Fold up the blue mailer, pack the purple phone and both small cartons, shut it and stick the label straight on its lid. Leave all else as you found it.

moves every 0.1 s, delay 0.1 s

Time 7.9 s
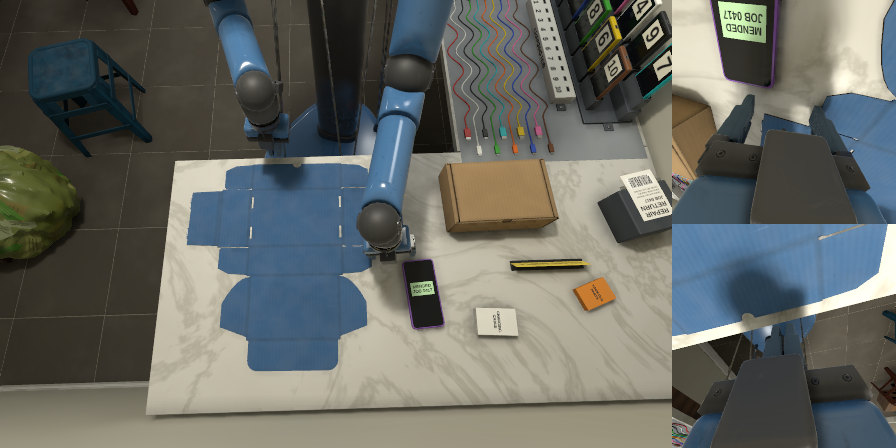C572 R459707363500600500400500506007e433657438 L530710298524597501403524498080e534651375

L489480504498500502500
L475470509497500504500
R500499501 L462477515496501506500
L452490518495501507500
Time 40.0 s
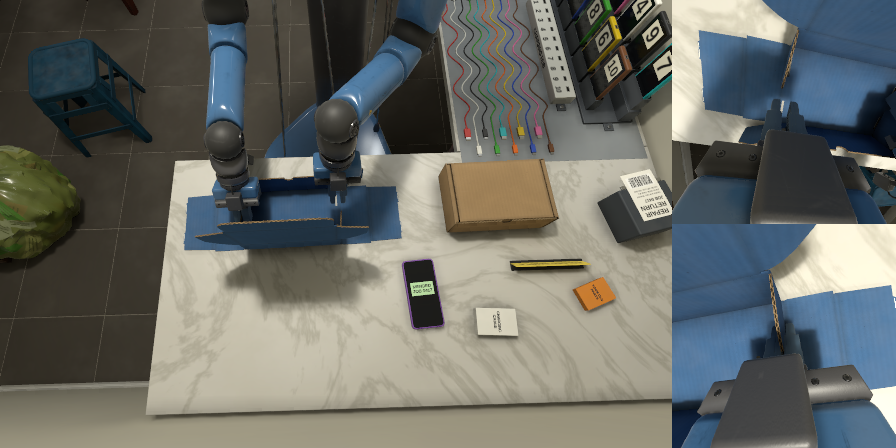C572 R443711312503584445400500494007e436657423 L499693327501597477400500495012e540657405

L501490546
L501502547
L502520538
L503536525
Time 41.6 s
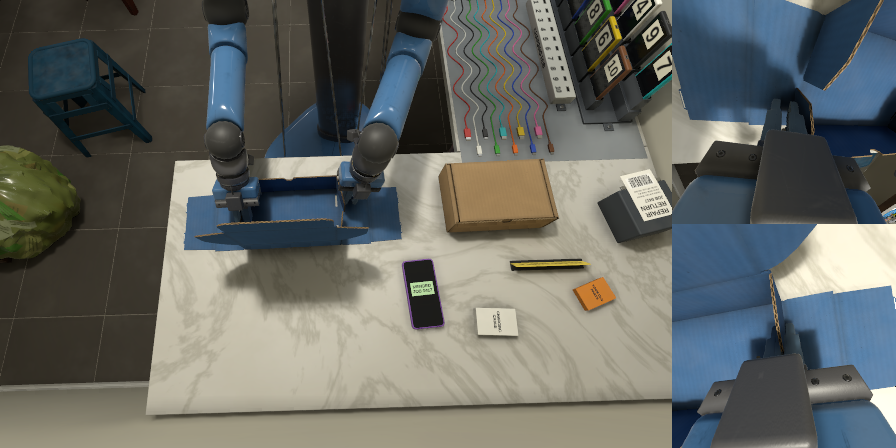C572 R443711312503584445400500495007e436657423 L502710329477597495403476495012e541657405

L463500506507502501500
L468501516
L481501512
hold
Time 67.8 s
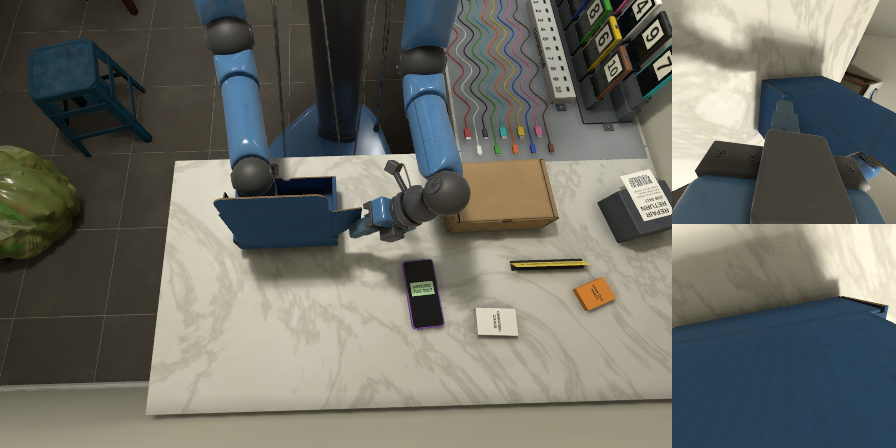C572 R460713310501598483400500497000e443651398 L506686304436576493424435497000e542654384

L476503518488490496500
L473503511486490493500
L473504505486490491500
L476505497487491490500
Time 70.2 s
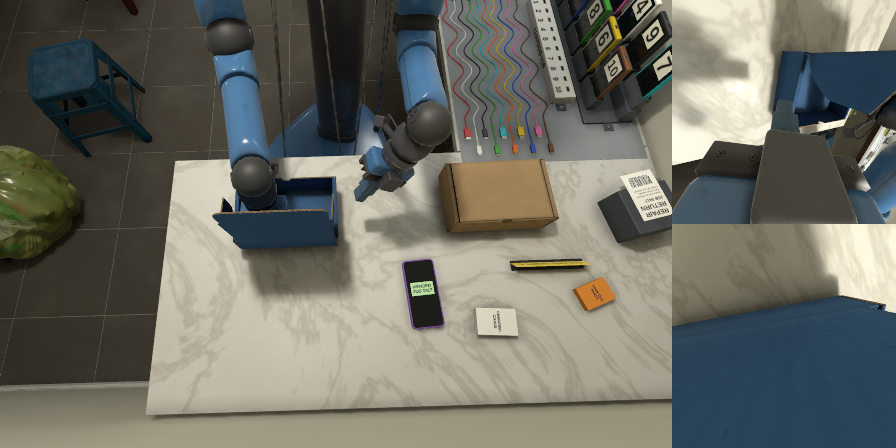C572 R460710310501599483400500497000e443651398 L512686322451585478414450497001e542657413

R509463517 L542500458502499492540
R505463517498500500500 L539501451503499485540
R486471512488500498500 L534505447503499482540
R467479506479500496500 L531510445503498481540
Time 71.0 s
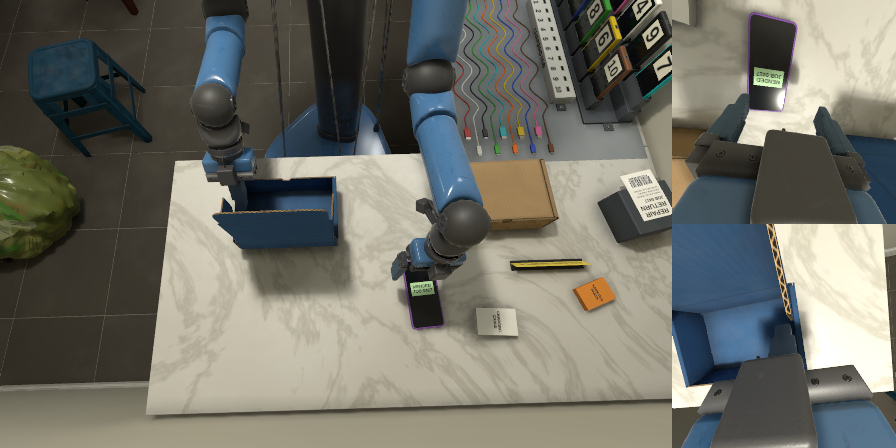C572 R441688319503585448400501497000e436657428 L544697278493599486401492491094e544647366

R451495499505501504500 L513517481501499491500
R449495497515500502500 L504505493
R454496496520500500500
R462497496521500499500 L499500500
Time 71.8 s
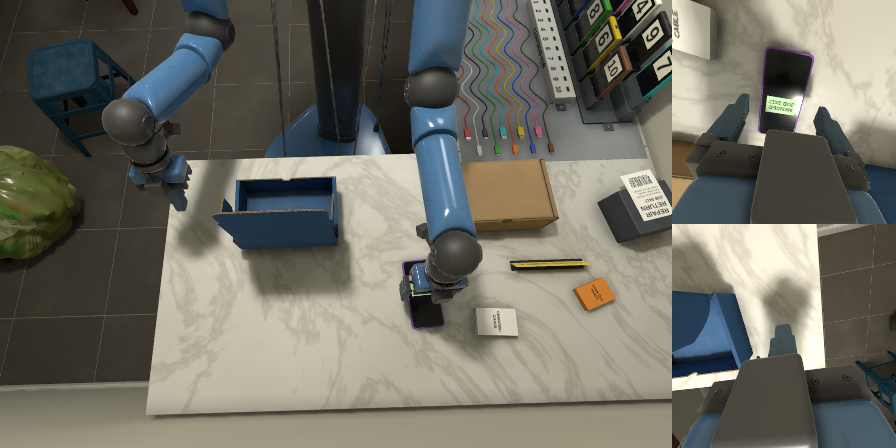C572 R414686318502596474400501497000e431654407 L547702273501599486400500491094e543645361

hold
hold
R500499501 L500500501
R501499502
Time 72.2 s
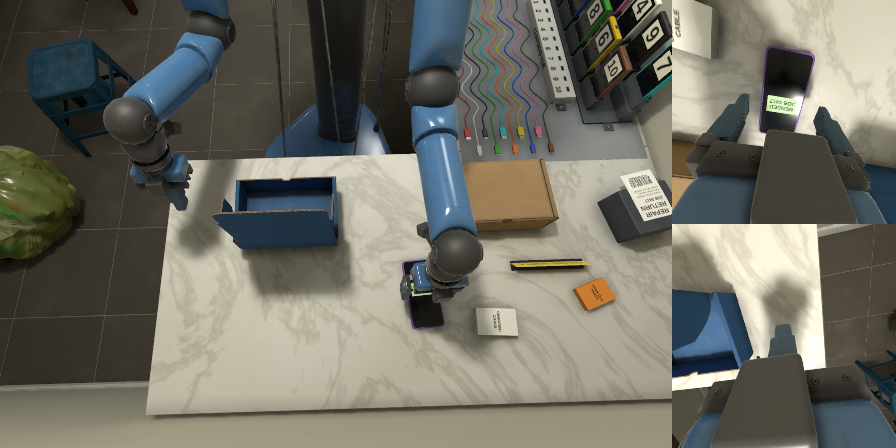C572 R414686318501596473400500497000e431654407 L547701273501599486400500490094e543645361

R501499502 L500499501
hold
hold
hold
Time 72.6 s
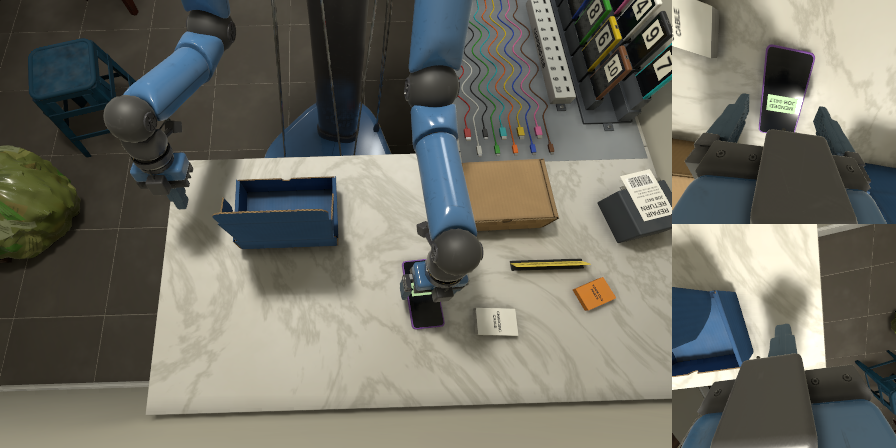C572 R415685319501596473400500497000e431654408 L547701273501599486400500490094e543645361

L500509500
L500518500
L500520500
L500517499
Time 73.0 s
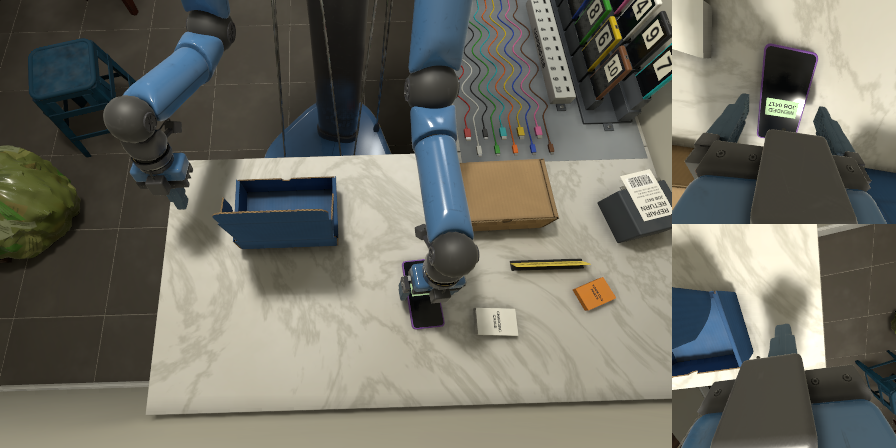C572 R415685319501596473400500497000e431654408 L547706273501599487400500490094e543645361

L500514500
L500511500
L500507501
hold
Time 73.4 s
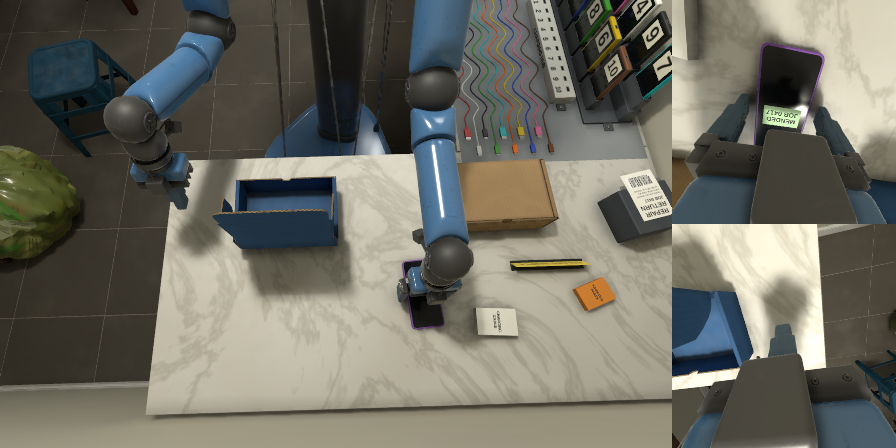C572 R415685319501596473400500497000e431654408 L547712273501599486400500490094e543644360

hold
L500499500
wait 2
L500500500500500500460
L500500500500500500460
L500500500500500500460
hold
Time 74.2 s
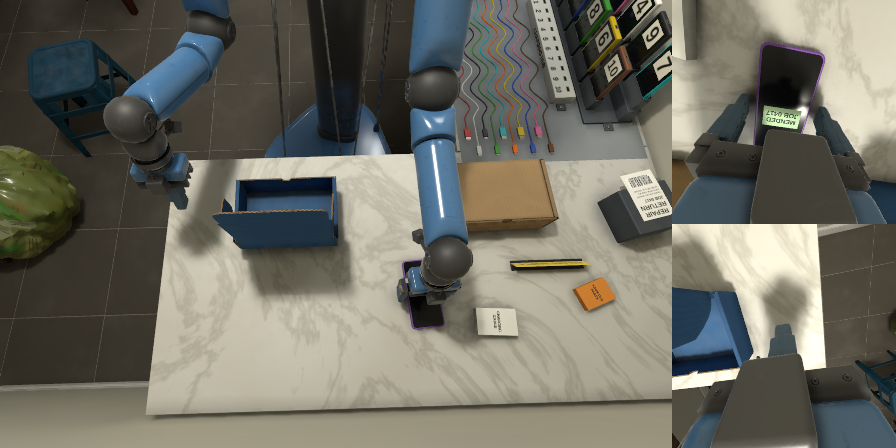C572 R415685319501596473400500497000e431654408 L547713273501599486400500490094e543644360

L500499500500500500460
L500499500500500500460
L500499500500500500490
L500499501500500500490
L500489509500500500490
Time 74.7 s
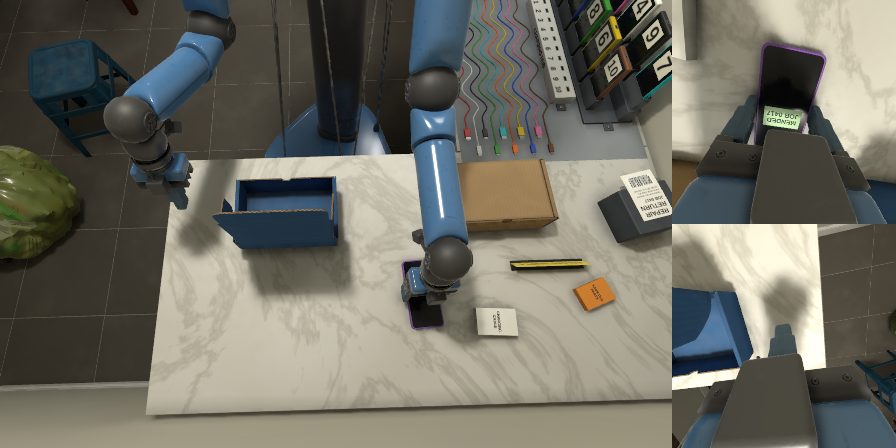C572 R415685318501596473400500497000e431654408 L547713273501599486400500490074e543644360

L501472523
L502461535
L502461544
L502466548499502500500
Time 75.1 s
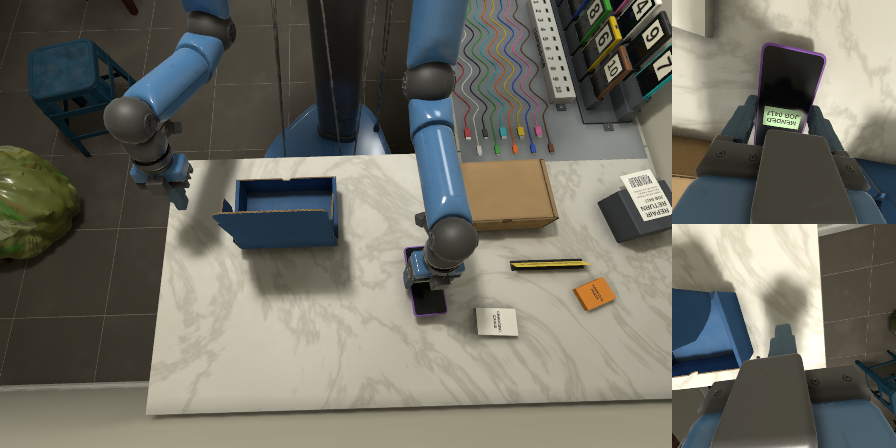C572 R415685318501596474400500497000e431654408 L548703282501599486400500490074e543649370

L502472549496505500500
L502477549495507500500
L503479549494508500500
L503479550494509500500
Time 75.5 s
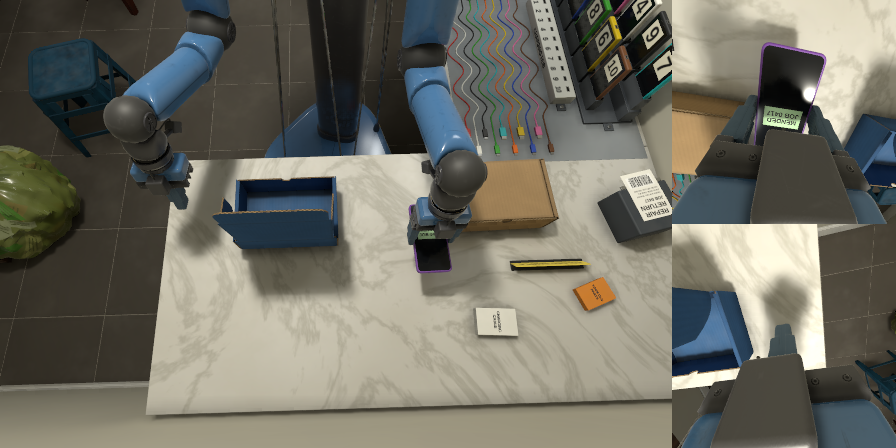C572 R415685319501596473400500497000e431654408 L549690303500598481400500497074e543656391

L503478551493509501500
L503478549494508501500
L503480544495506500500
L502485533497504500500
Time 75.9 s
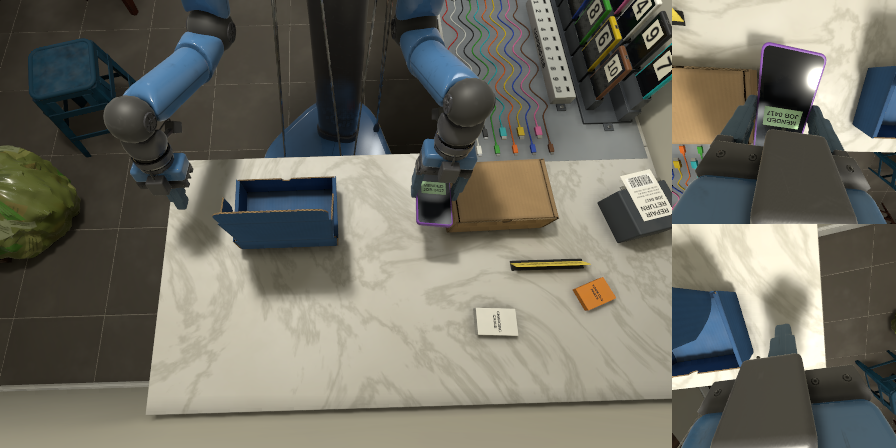C572 R415685319501596473400500497000e431654408 L550679327496595470401499511074e539656418

L501493516
hold
R500500499501500500500
hold
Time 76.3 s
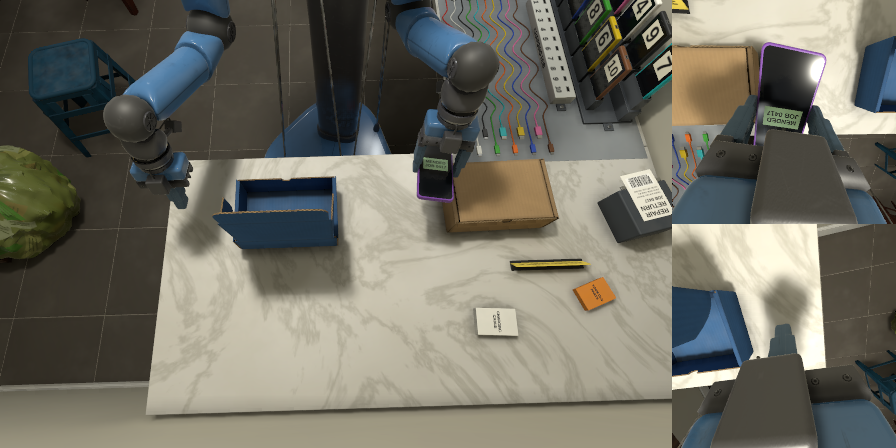C572 R415685319501596473400500497000e431654408 L550676334495595469401499513074e538656422

hold
B499500496
B499500483
B500500466
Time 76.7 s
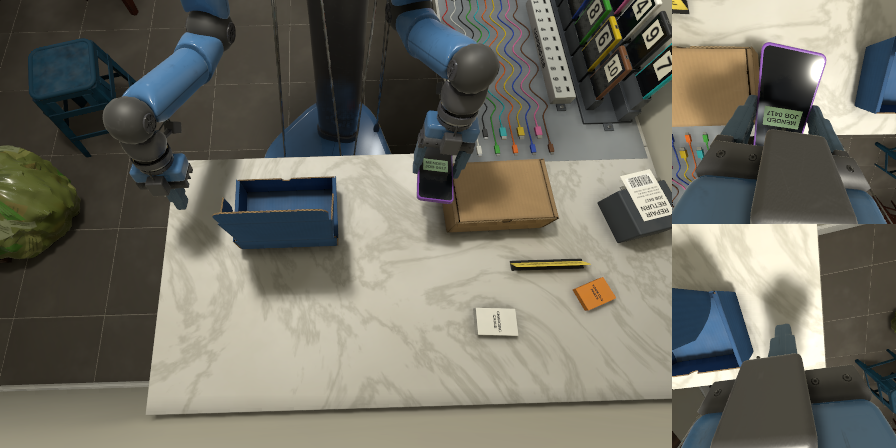C572 R414685319501597474400500498000e430654409 L550677333495595469401499514074e538656421

B500501451
B500501442
L499499500 B500500442
B500499450
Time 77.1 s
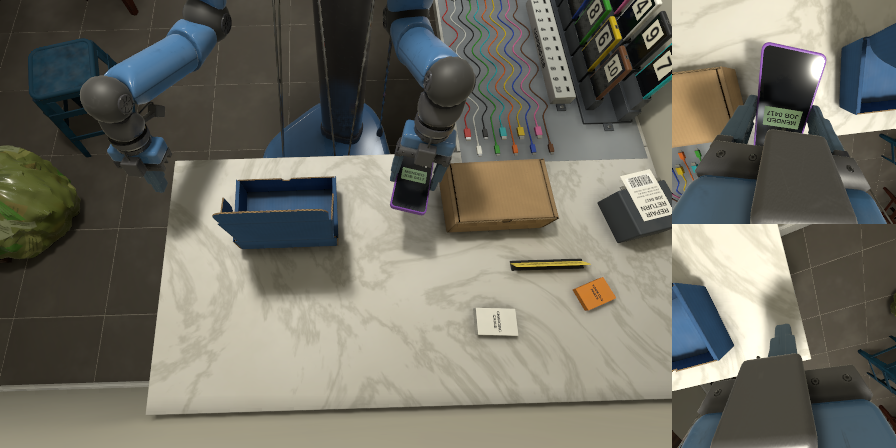C572 R399685331498597474401500511000e428654417 L536677326491595470404499527074e536656416

B500500465
B500501483
B503507494
B508520493
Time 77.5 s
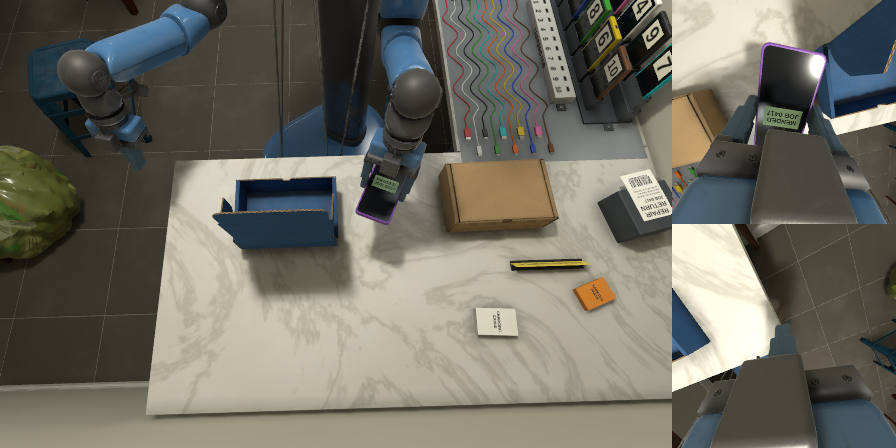C572 R387685342495597475402501522000e425654424 L522676323488595471407500538074e533656411

B514534486
B518541483
B517539484
B513529488
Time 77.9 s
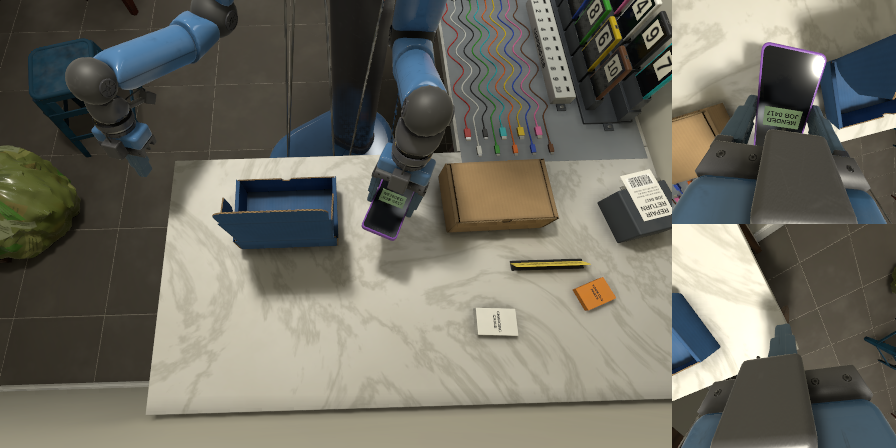C572 R392685336494597475403501525000e434654416 L527676312487595471409500541074e541656400

B506514493
hold
hold
hold
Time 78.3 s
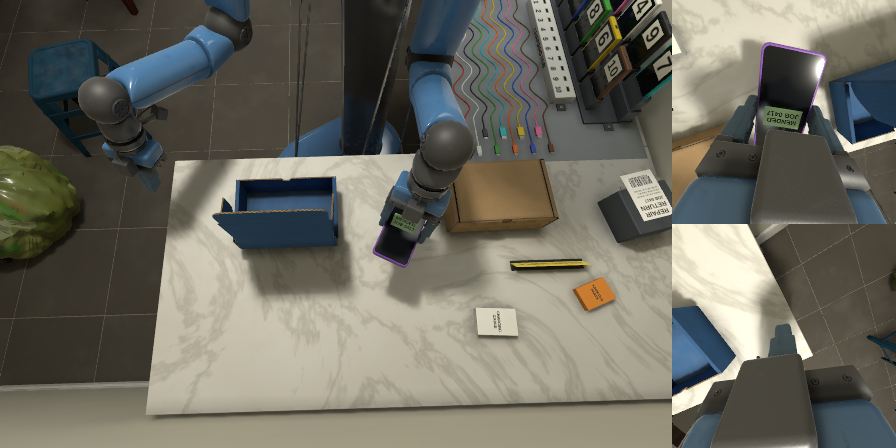C572 R396685331493597475404500528000e439654411 L530677303485595472410499543074e545656392

hold
hold
hold
hold
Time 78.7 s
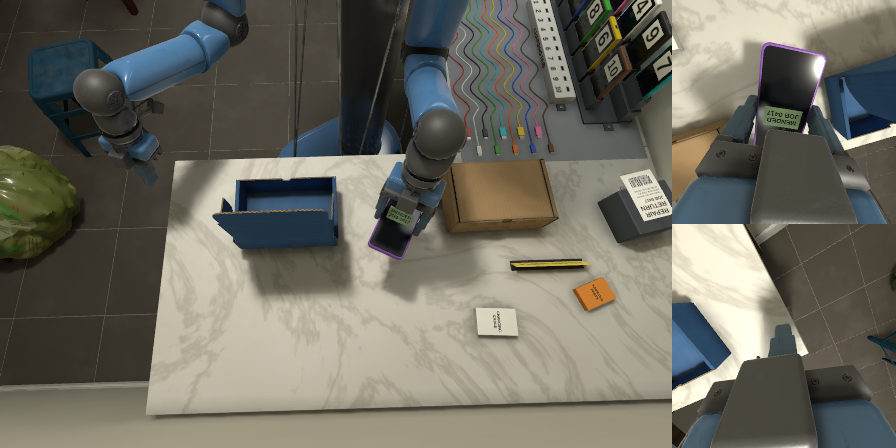C572 R396685332493597475404501528000e439654411 L529676304486595472410499543074e545656392

hold
hold
L495494521503506499500
L491492538507512498500
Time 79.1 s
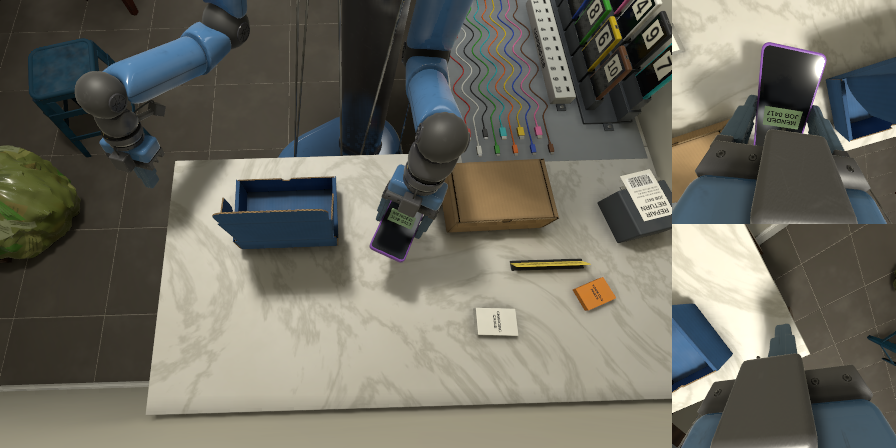C572 R396685332493597475404501528000e439654411 L529676305486595472410499544074e546655393

L482500545508516497500
L473511546508517497500
L471514544507517496500
L471514541505516496500
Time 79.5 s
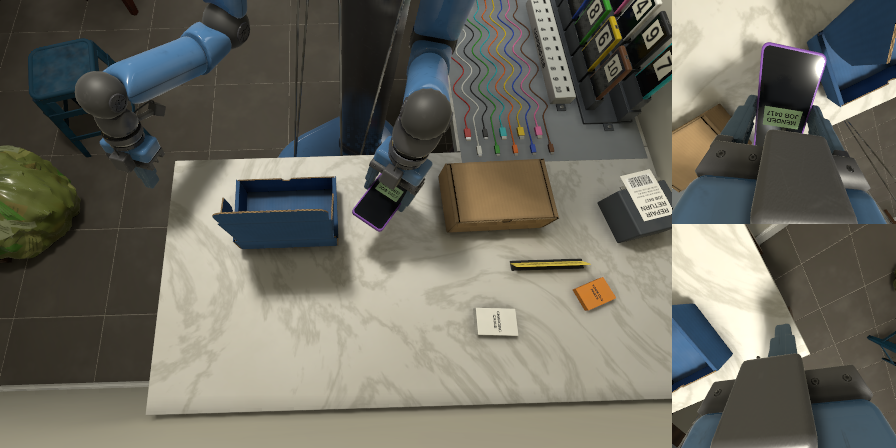C572 R396685331493597475404500528000e439654411 L520678324486598487423497564074e554653401

L471513540504516497500
L470513540503516497500
L467512539502516497500
L463510535501517497500
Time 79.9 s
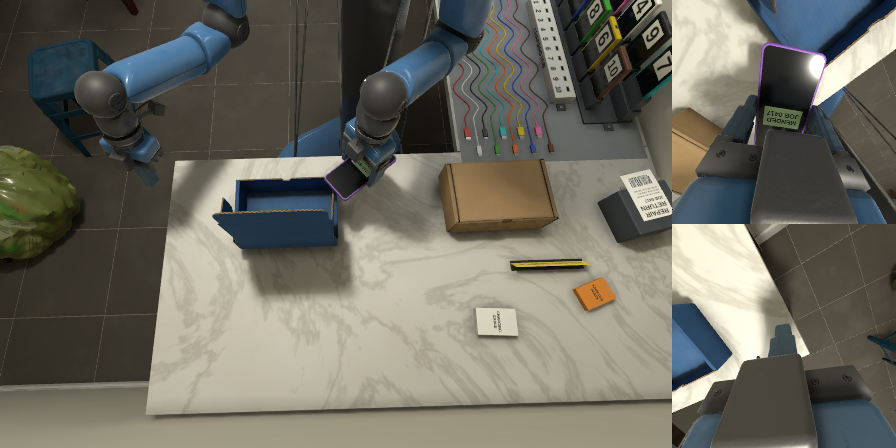C572 R396685331493597475404500528000e439654411 L509683340490599494438498578074e564651401

L457506519501517498500
L453503499501516500500
L456501480501516502500
L462500467501516502500
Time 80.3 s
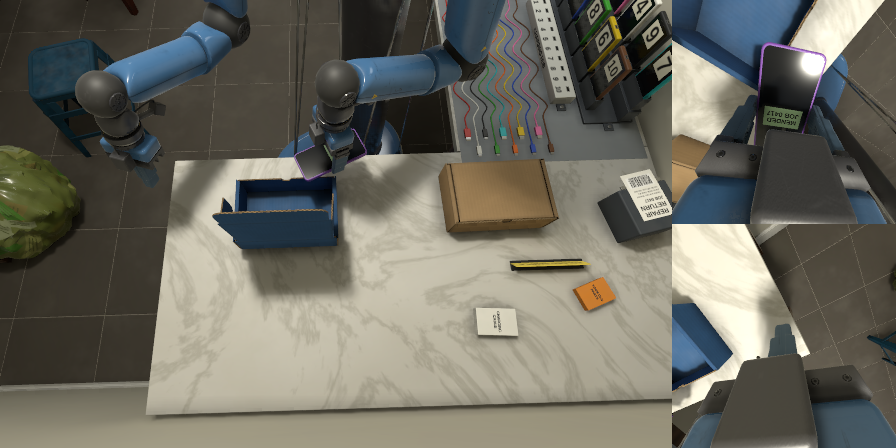C572 R396685331493597475404500528000e439654411 L491687348492600497459499591074e562655387

L466500461500516502500
L469501459498516503500
L471504459498515503500
L474505462497514502500
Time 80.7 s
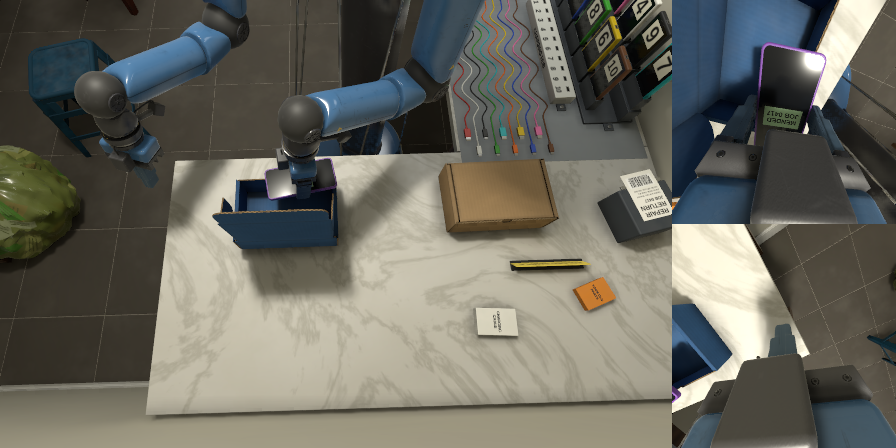C572 R396685331493597475404500528000e439654411 L476687332488599500483498599074e543657376

L484502477498509501500
L495500493
L500499500499500501500
hold
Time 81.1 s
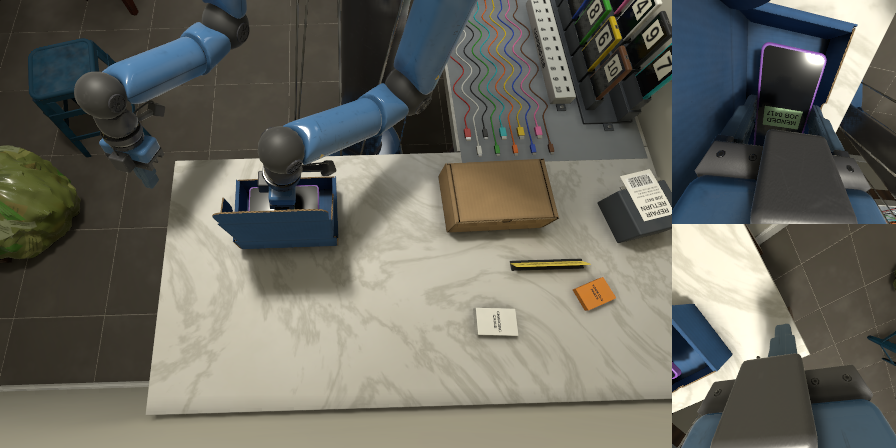C572 R396685331493597475404500528000e439654411 L468689321487599500497499600074e535656369

hold
L500515500
L499532499
L500536499500499500500
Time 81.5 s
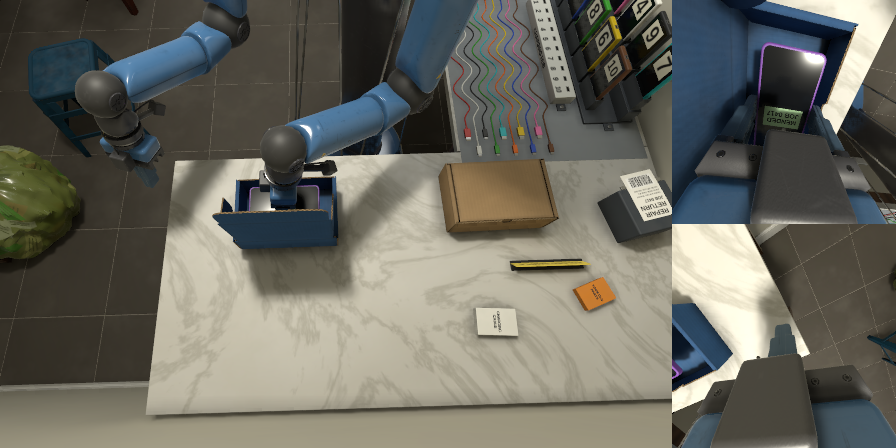C572 R396685331493597475404500528000e439654411 L468692321486599499497500600074e536656370

L501533500
L501526500
L500519500
L500514500
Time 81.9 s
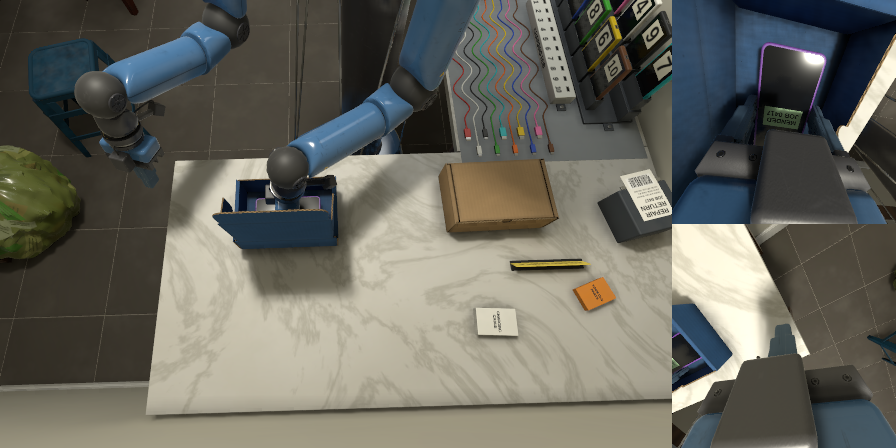C572 R396685331493597475404500528000e439654411 L468707321486599499496500600074e538657372

L500510501
L500505501
hold
L501499500
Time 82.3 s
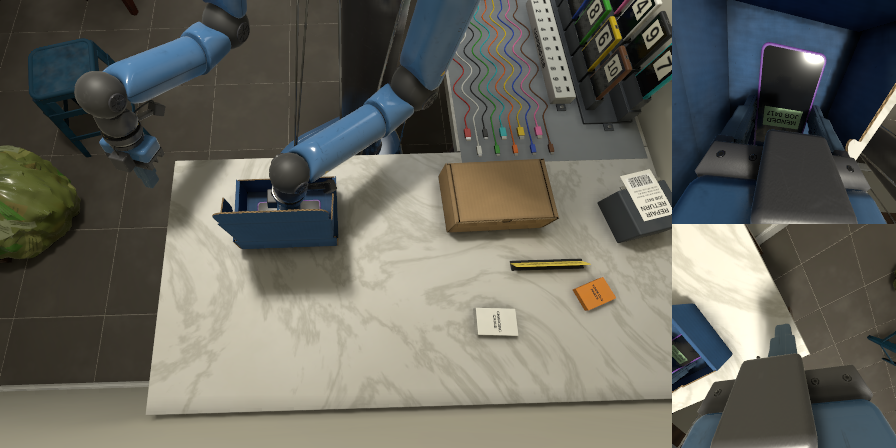C572 R396685331493597475404500528000e439654411 L468711321486599499496500600074e538657372

hold
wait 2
L500499500
L499499499
hold
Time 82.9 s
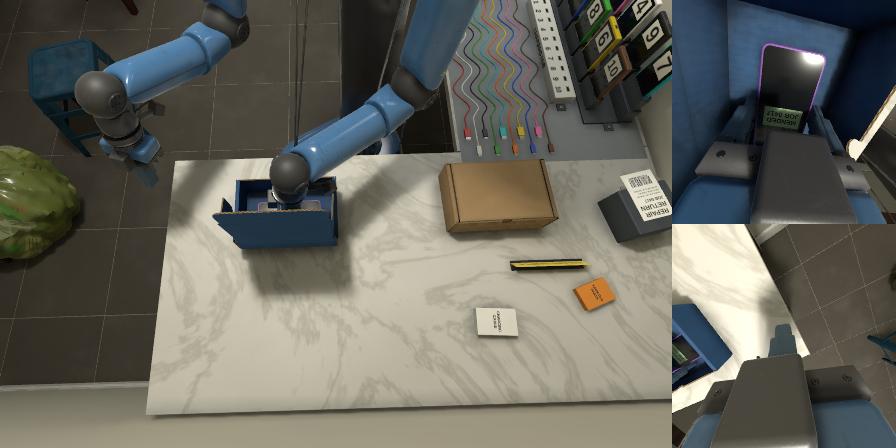C572 R396685331493597475404500528000e439654411 L468711321486599499496500600074e538657372

L500499500
hold
hold
L500499500500500500514
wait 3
